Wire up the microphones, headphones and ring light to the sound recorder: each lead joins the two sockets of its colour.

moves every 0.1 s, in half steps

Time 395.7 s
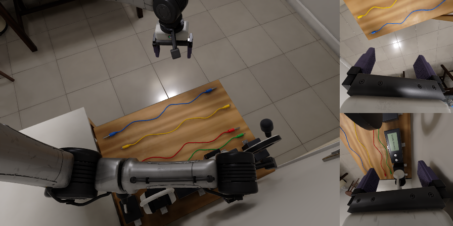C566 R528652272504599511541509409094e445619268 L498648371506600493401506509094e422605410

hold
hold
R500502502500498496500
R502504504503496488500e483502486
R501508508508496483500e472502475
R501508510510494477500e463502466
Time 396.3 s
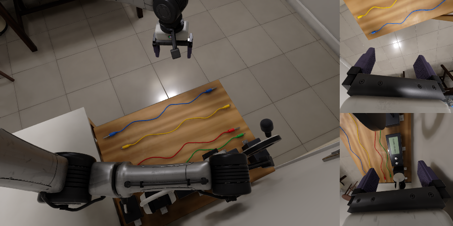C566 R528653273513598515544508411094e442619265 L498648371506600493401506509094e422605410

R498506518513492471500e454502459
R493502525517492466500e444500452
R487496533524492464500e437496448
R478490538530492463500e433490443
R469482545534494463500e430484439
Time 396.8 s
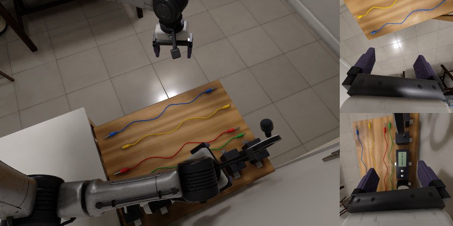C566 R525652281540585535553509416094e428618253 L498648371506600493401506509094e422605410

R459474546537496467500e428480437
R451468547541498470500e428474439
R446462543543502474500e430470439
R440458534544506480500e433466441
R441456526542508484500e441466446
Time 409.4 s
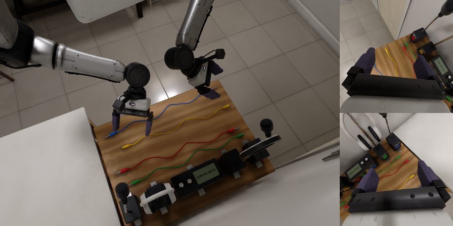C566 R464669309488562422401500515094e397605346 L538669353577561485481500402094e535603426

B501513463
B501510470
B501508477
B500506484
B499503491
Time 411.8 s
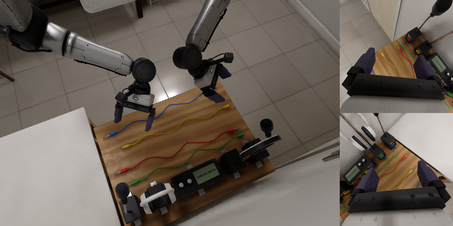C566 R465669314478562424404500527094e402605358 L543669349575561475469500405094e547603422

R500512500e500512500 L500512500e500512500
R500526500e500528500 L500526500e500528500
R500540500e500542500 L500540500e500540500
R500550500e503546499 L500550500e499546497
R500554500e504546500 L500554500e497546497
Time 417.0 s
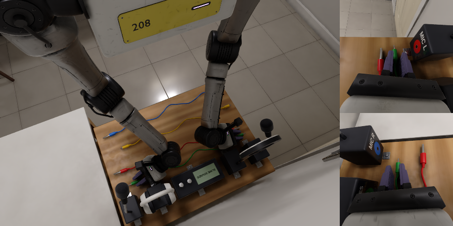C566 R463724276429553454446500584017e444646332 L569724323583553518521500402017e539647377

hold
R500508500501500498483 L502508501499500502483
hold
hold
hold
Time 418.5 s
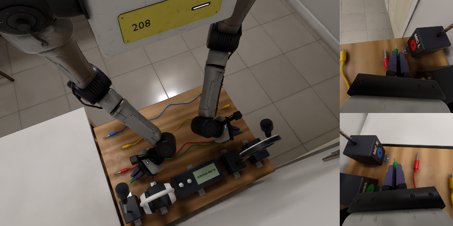C566 R462714280437556446435500576005e434646340 L563714325583556505506500400005e541645388

R491438535504468495500e415480545 L451440518499534506500e512480577
R493446530504468495500 L448446510501536507500e516482564
R498460519506468496500 L449460497501536507500e517486547
R503472514506466496500 L449472491501536507500e515488531
R507486510503466497500 L453484484500538504500
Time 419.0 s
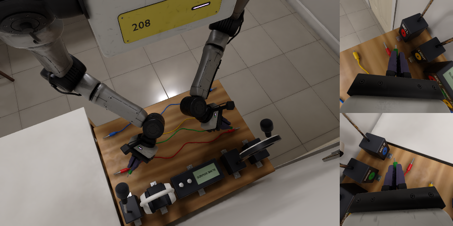C566 R461703287457561433416500554005e414641347 L550703326576561480474500403005e544641403

R509494504503466497500 L452492479500538504500
R513498501503466499500 L454500475501538503500
R513500501501466498500 L452500475499538502500
R513502501500466500500 L452500475498538499500e518504493
R513502501497466501500 L450502474498538499500
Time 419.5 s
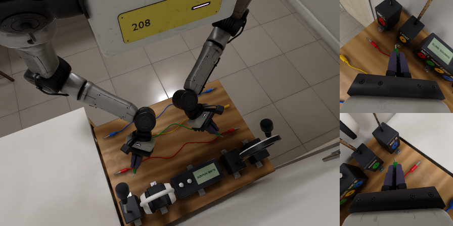C566 R464703287480562424403500526005e404638345 L538702320565562455443500418005e547641404

R515504500496466500500e469494471 L451508472497536497500
R515510500496466500500 L449512471497536497500
R516522498494466499500 L448520469495538496500
R521530498491466500500 L449528467493538495500
R523538497491466500500 L451540468493536495500e505512459
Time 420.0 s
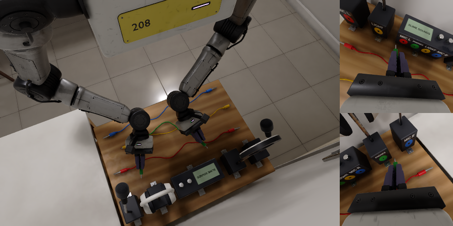C566 R468707287501558418400500498005e399637338 L526706313550558436421500438005e549643398

R523544497492468499500 L452544466493534497500e504514451
R521542492492470499500 L461542465495534498500
R520534489494472499500 L471534466496530498500
R517524486498476499500 L484524471496526498500
R516514483498480499500 L493512475498520499500
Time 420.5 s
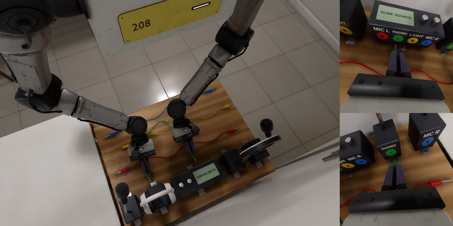C566 R474716284525552418404500471005e401639330 L516716303530553421407500464005e550645387

R511506485500486500500 L502504481500514500500
R507500490500492500500 L503502488500508500500
R502500496
R501500498
L500500500
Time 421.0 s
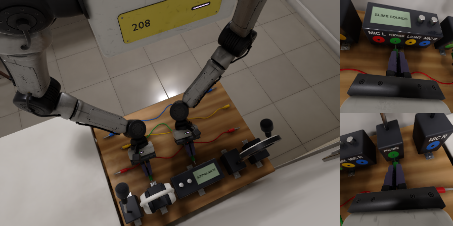C566 R475717283529552420406500466005e400639327 L517717301526553419405500469005e553646385

hold
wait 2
R501500498500498500500 L502500496
R504500495 L503500493
R504500491500498500500 L505500489
R507500488500498500500 L507500488500498500500
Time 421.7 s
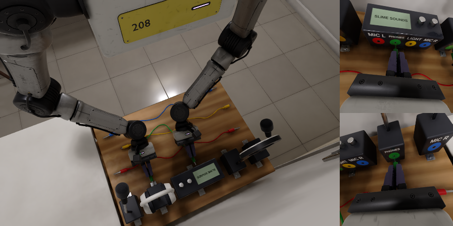C566 R476717282530552420406500465005e401639326 L517717300526553419405500469005e553646385

R506500487 L507500488
R506498485 L506498485
R506498485 L506498485
R506498485 L506498485
R508498482e504502486 L507498484
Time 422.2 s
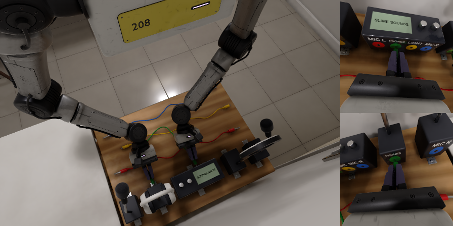C566 R477717279530553421407500464005e401640325 L519717297527553420405500468005e553646383

R508496482 L508496482
R507496484
hold
hold
R507498484 L506498485
R509496480 L509496480
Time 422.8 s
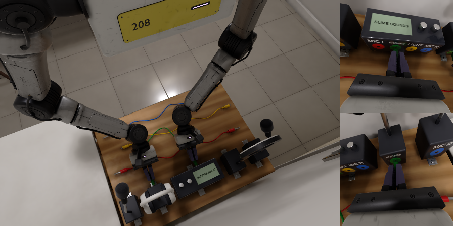C566 R477716279530553421407500464005e401640324 L519716297527554420405500468005e553646383

R512496473 L511496474
R513494466 L514494469e510502482
R515492461 L516494463e509502480
R517490455 L520492461e506500481
R518490453 L520492461
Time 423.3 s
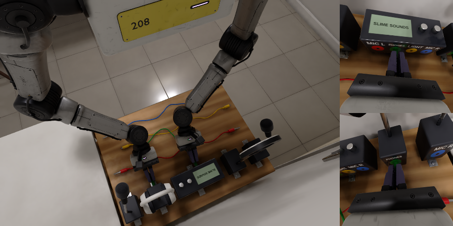C566 R478716277530555422407500464005e402640322 L519716295526555421405500468005e554646381

R519492456 L521490457
hold
hold
R514492463 L518492464
R511494470 L513494471
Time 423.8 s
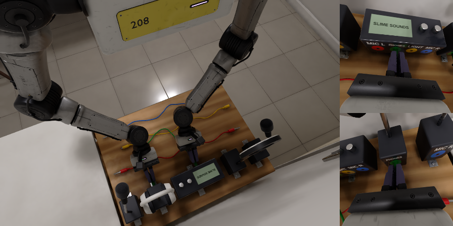C566 R478716277530555422407499464005e402640322 L519716295526556421405500469005e554646381

R506496481 L508496482
R502500495 L503498493
R499500502 L499500502
R497502507 L498502505
L497502507
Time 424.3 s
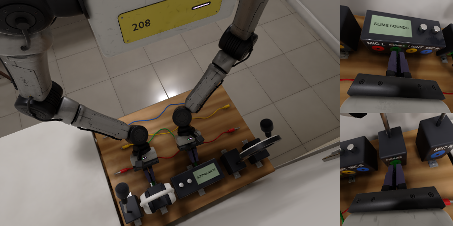C566 R478716277530552420407500464005e402640324 L519716295527552419405500468005e553646382

hold
hold
R497502507502500501514 L497502507502500501514
hold
hold
hold
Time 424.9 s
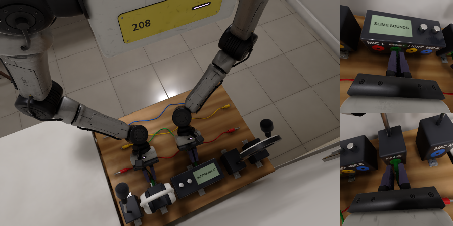C566 R478717278530552420407500464018e402640324 L519717296527552419405500468007e553646382

L497500507
hold
R497496501500502500500 L502496501500498500500
R495492507500506500500 L499492506500496500500
R490484513500510500500 L497484516500490500500
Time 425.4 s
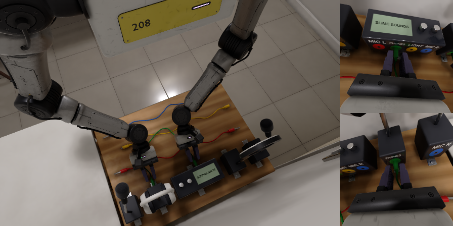C566 R477716279529552420406500466019e401639325 L519716297528553420406500467019e552646383

R487478520503516499500e491496520 L500478526502482501500
R480472526503522499500e490494528 L505472537502476501500
R475472533504528502500e493494541 L514472548504470502500
R472476534505532502500e498496545 L526476555505466502500e491492544
R475482528508534501500 L535482555507464505500e493490541
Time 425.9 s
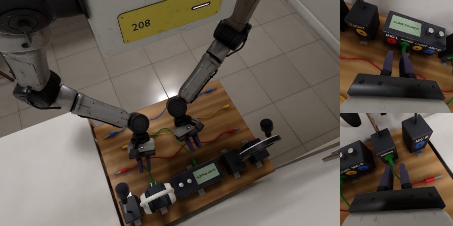C566 R472710285514555417401500483019e399638334 L521710306542555428414500449019e549644393

R477488518509534500500 L543488547507464505500e493490536
R480492511507534499500 L548492541505462504500e491490531
R483496510507534499503 L547496536505462504503e490494522
R485498509506536501500 L547498532505462504500
R485500513504536500512 L547498532503462503512
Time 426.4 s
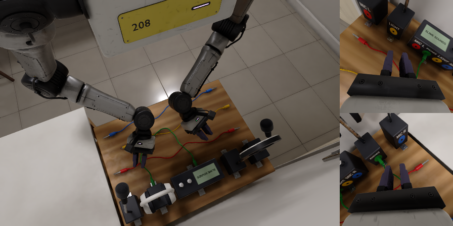C566 R466707289487561422402500517019e404638342 L533707318562561451438499422019e547642400

R484500517504536500500 L544500535504462502500
R484500521503534499514 L539500541502462501517
R483500523500534500500 L535500544500464500500
R483500528500534500500 L534500548500462500500e489494515
R485500530499536502500 L533500549501462498500
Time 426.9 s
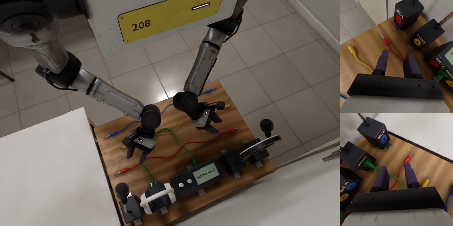C566 R462708294466562430410500544039e412639351 L543707327573562472464500407039e543640405

R484500532498536504500e533500525 L531500549499462497500
R486500533497534503500e532500523 L527500553500462496500
R485500535497534503503e533498523 L524502554501462494503
R487502536496536505500e537498525 L521504553501462494500
R488506538495536507500 L520504555501464494500
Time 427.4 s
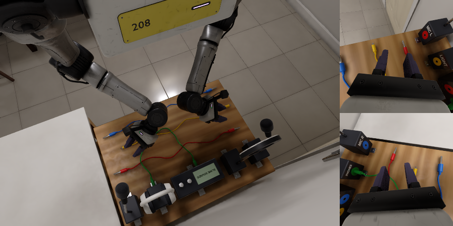C566 R458708304442560445431500572041e421639358 L551708342580559501501500400039e538639408

R489508539495534507500 L518506554501464492500
R489510539495532507500 L514510552501464492500
R491512535495532507500 L509514545501466492500
R492516529498530505500 L508516536501470494500e484502486
R497518521498524504500 L504516526502474496500e489506484
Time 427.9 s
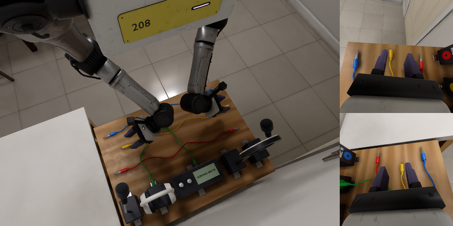C566 R455711313425554462455500589042e432638362 L554711355580554527532500405042e532638407

R497516512499518502500 L503516514501480498500
R498512505500512500500 L499514506500486500500
R499508502500508500500 L499508502
hold
hold
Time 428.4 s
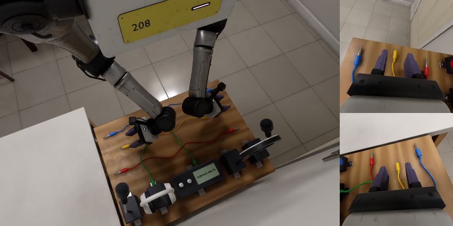C566 R455714315421553470465500593042e436639361 L555713357577553535542500409042e530639405

hold
hold
hold
R496504498500498500475 L502504501500500500475
R495508498 L504508502
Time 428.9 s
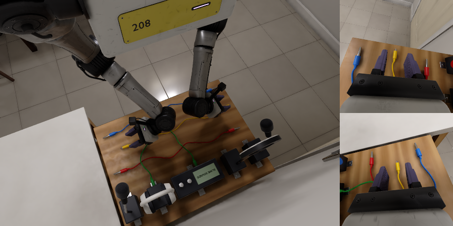C566 R455714315421553469464500593042e436639361 L555714357577553535541500409042e531639405

R491512496500498500500 L505514502500502500500
R487516494501496498500 L507516503501504498500
R485520495e487504485 L509520504501504498500
R486522496500496500500 L507522503500504500500
R491522496 L507522503
